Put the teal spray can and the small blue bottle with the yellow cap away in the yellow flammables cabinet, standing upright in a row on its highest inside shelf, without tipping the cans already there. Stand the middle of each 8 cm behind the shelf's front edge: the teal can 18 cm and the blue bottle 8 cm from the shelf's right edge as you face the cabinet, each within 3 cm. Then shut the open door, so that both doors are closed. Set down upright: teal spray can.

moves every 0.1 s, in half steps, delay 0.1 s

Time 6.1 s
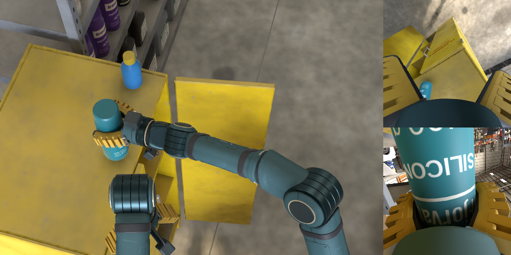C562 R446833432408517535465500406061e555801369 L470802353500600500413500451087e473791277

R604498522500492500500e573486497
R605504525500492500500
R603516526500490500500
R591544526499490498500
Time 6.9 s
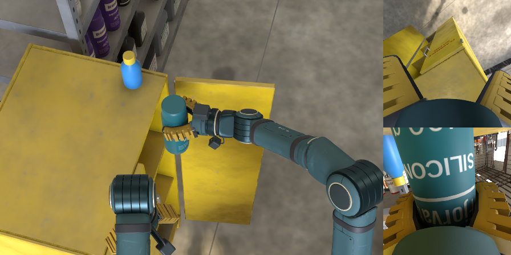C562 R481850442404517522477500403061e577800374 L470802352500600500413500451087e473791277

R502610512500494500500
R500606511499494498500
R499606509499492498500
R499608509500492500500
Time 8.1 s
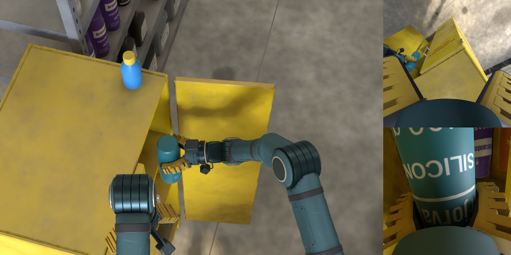C562 R471917450402517503497500400061e555841406 L470802353500600500413500451087e473791277

R413518506499484498500
R407508507500486500500
R413504506500486500500
R423504505500488500500
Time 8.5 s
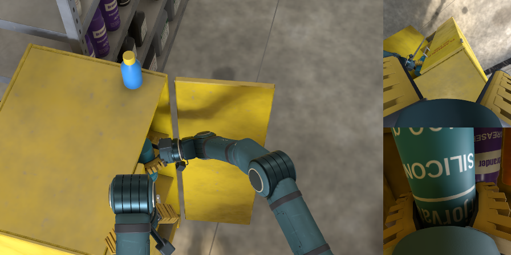C562 R452922452402517491509500400061e542856407 L470802352500600500413500451087e473791277

R438504506500490500500
R459508504500494500500
R477514502
R490518502
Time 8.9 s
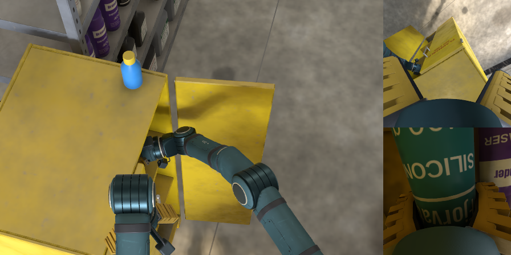C562 R440925452403518484516500401061e532870405 L470802352500600500413500451087e473791277

R496518501500500500500
R501510502
hold
hold
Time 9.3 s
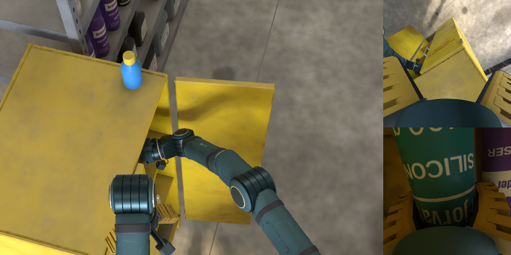C562 R439928453403517484516500401061e531874404 L470802352500600500413500451087e473791277

hold
R500500500500500500500
hold
hold
hold
R500500500500500500511
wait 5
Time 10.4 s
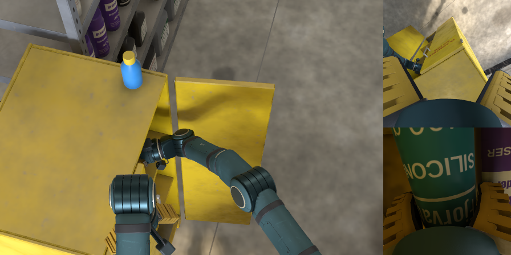C562 R440928453403517484516500401077e531874404 L470802352500600500413500451087e473791277

R503500501
R523498504
R550492509
R576484509499502498500
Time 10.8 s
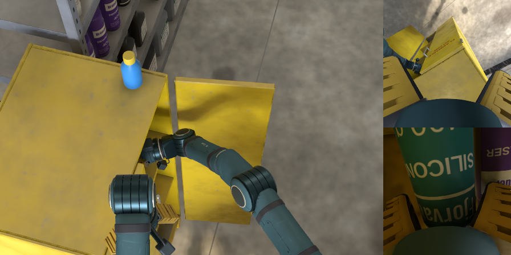C562 R442928453403517484516500401079e533873405 L470802352500600500413500451087e473791277

R593476509499504498500
R601468503500514500500
R601462497500526500500
R601458491500534500500
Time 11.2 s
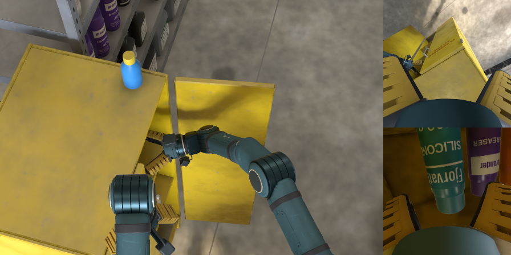C562 R460923455402517490510500401079e544857408 L470802352500600500413500451087e473791277

R598458488500536500500
R564472489500522500500
R524490495500508500500
R500500500
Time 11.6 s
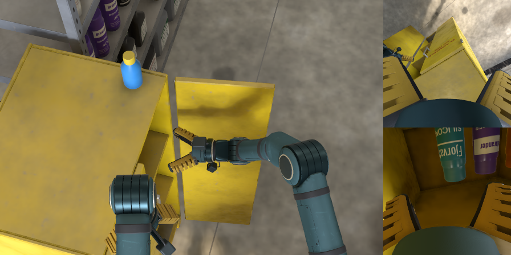C562 R480914453402517513487500401079e559839406 L470802352500600500413500451087e473791277

hold
R500496500499500498500
R502466499496510495500
R500426500495524491503
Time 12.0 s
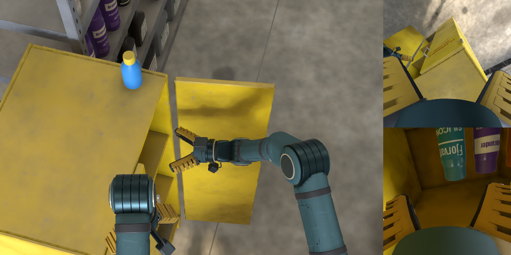C562 R480914453402518513487500401079e559838406 L470802352500600500413500451087e473791277

R500400500494532489500
R502396499493534488504
R502396499493534486500
R501396502493534486500
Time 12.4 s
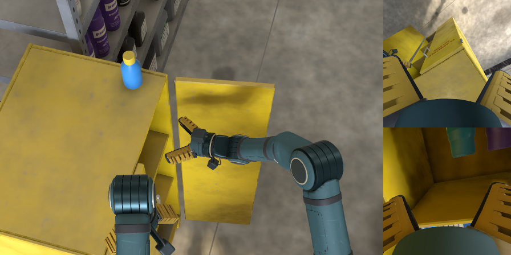C562 R480895453409526532466497406083e563820395 L470802352500600500413500451087e473791277

R501398502493534488500
R499396503493534488503
R496406506493534486500
R491412512493534486500
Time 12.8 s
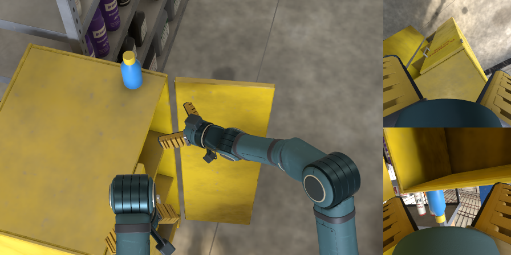C562 R480873453423536552443497418086e566805379 L470802352500600500413500451087e473791277

R482424521493532488500
R473434531496530489500
R458442549497520492500
R445454565
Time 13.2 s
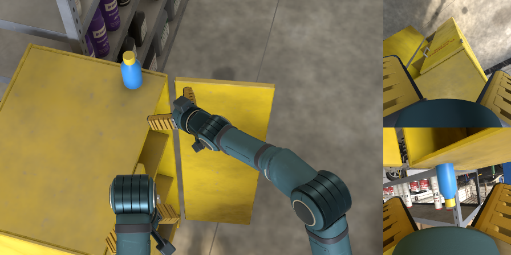C562 R477856457441546566425499434086e556799366 L470802352500600500413500451087e473791277

R445476576
R450492567
R466498540
R486500514
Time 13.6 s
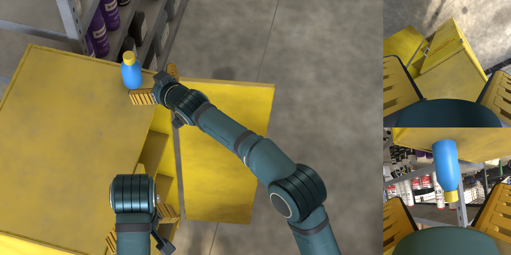C562 R466849471444548568423499436086e547808375 L470802353500600500413500451087e473791277

hold
hold
hold
hold
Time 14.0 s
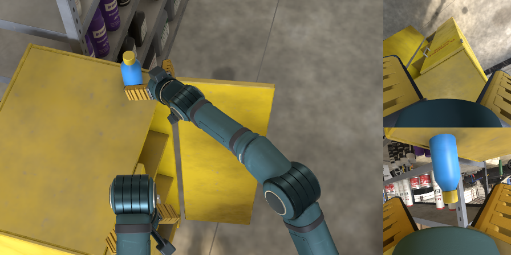C562 R464849473444547568423500436086e546810377 L470802352500600500413500451087e473791277

R481518524
R464536547
R457544558
R456540554500500500497
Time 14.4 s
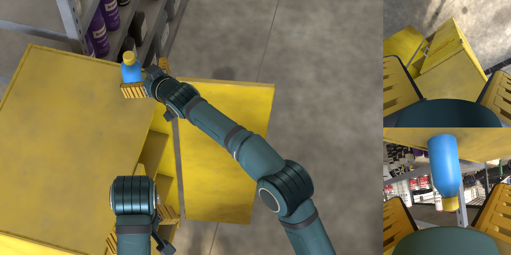C562 R460853478444547568423500436086e542816382 L470802352500600500413500451087e473791277

R466530542
R475522530
R487512516
hold
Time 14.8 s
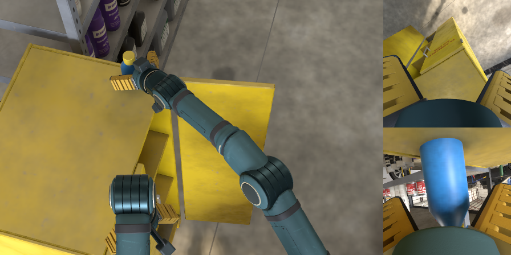C562 R452860488444547568423500436086e534830390 L470802352500600500413500451087e473791277

R500498500
R502498499502500499460
R500500500502500499460
R498500501500500500466
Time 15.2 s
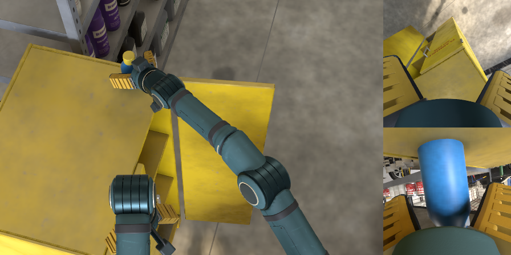C562 R452860488444547568423500436080e534831391 L470802352500600500413500451087e473791277

hold
R502498499
R504488499
R506476498
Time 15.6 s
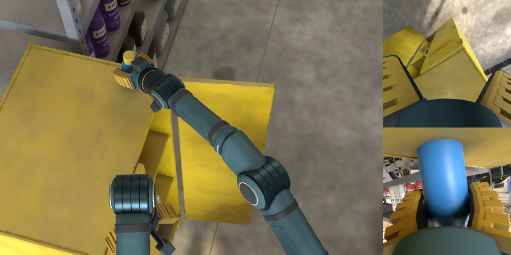C562 R452860488444547568423500436051e534831391 L470802352500600500413500451087e473791277

R508464497
R509464497
R508476497
hold
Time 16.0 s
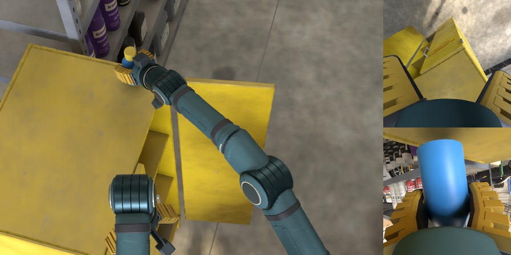C562 R454855488444547568423500436051e535829390 L470802352500600500413500451087e473791277

hold
hold
R529498485500496500500
R559496470500490500500
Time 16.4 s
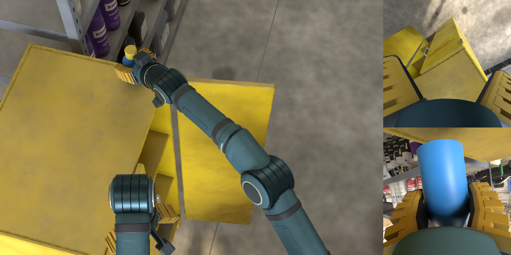C562 R454854488444547568423500436051e536829390 L470802352500600500413500451087e473791277

R582492457500484500500
R590496450498482501500
R590506448498480501500
R588518449500478500500
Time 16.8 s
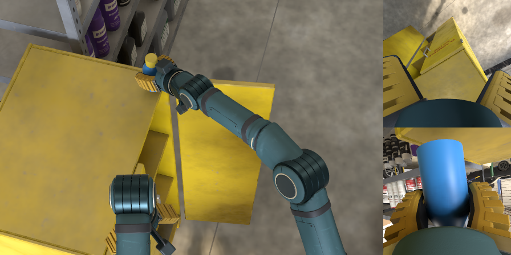C562 R470853480438547563429500429051e555814387 L470802352500600500413500451087e473791277

R575542453500478500500
R559568463500478500500
R530590478500480500500
R511604490500484500500
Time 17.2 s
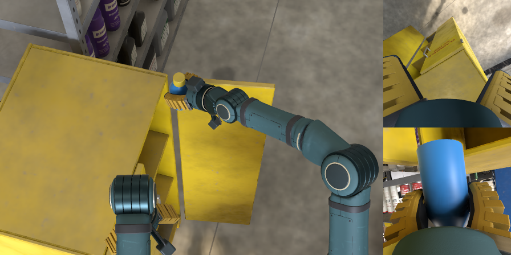C562 R486862470429547553441500419051e580813390 L470802352500600500413500451087e473791277

R498606494498486501500
R496606495498486501500
R496608495500488500500
R497604497500488500500
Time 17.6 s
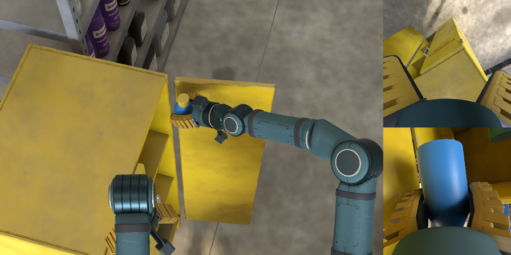C562 R487886468423547544450500413051e587828402 L470802352500600500413500451087e473791277

R496604495500488500500
R497606497500488500500
R495606498500488500500
R491604499500486500500
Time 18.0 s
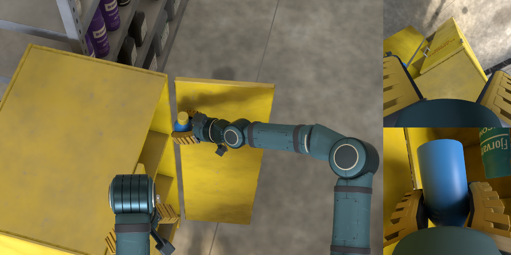C562 R486909468420547537458500409051e590848412 L470802352500600500413500451087e473791277

R479602501500486500500
R466594506500486500500
R448580510500490500500
R436560517
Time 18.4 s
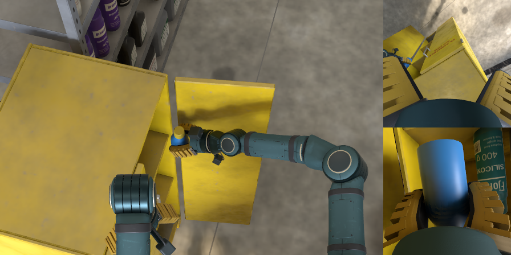C562 R481932468417547528468500405051e589874417 L470802352500600500413500451087e473791277

R423536522
R417520524
R413508525
R415502525
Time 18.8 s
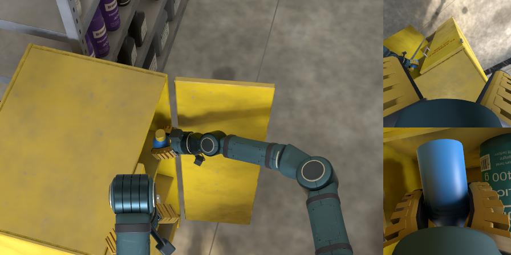C562 R465942473416547526470500405051e573889417 L470802352500600500413500451087e473791277

R427500521
R442502517
R462508512
R477514506
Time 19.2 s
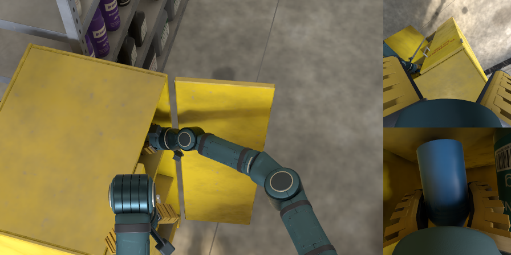C562 R450944478416548526470500405051e552897412 L470802352500600500413500451087e473791277

R489518504
R496516501
R500508500
hold
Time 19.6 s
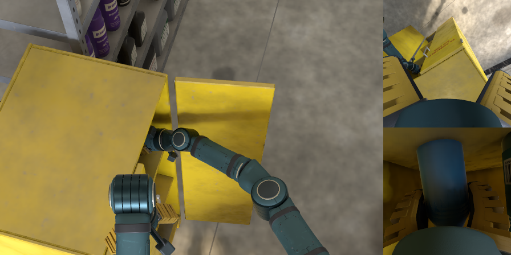C562 R447948479416547527470500405051e545901408 L470802352500600500413500451087e473791277

R500502500
hold
hold
R500500500
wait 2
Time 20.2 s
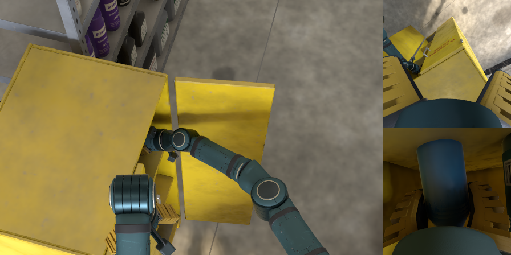C562 R447948479416547527469500405051e545901408 L470802352500600500413500451087e473791277

hold
R500500500500500500514
hold
hold
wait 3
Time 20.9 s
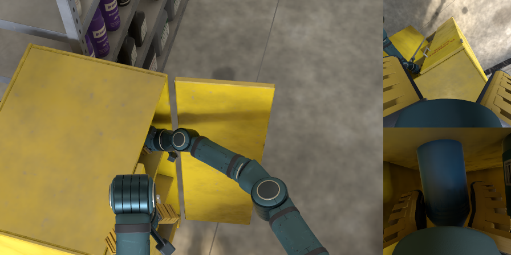C562 R447948479416547527469500405066e545901408 L470802352500600500413500451087e473791277

R502500499
R519496495
R545492488
R569486479
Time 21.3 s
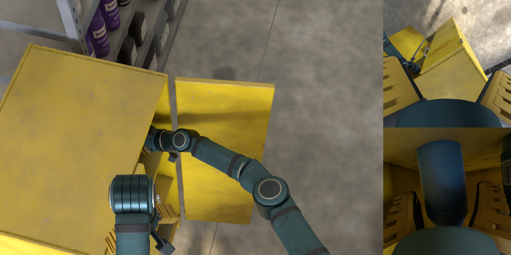C562 R448948478416547527469500405067e549901410 L469802352500600500413500451087e473791277

R580478473
R588470472
R590464471
R590460471
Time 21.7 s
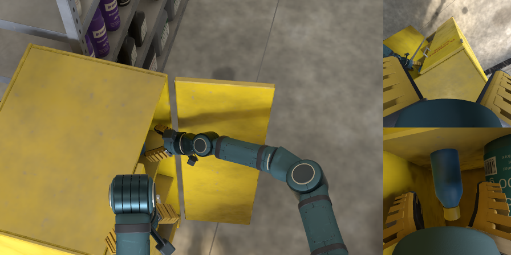C562 R465943473416547528469501405067e572890417 L470802352500600500413500451087e473791277

R584458473
R553468483
R521486492
hold
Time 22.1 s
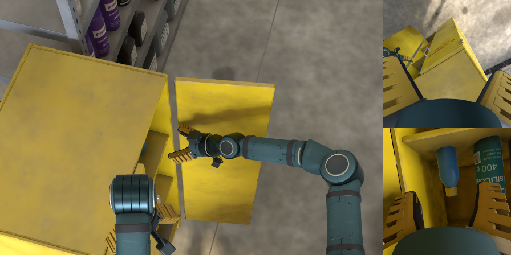C562 R482935468416547528469500405067e590878417 L470802352500600500413500451087e473791277

hold
hold
R502498499
R516492498501500502490
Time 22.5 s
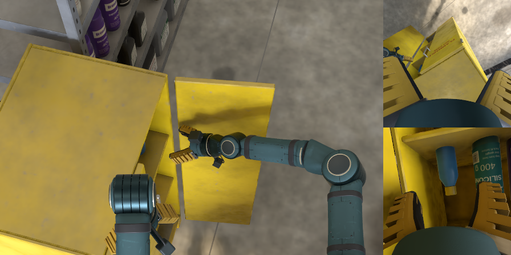C562 R482935467416547527469500405067e591878417 L470802352500600500413500451087e473791277

R554476497501498504500
R590462495502498506480
R604456492502498506500
R598456489500498506472
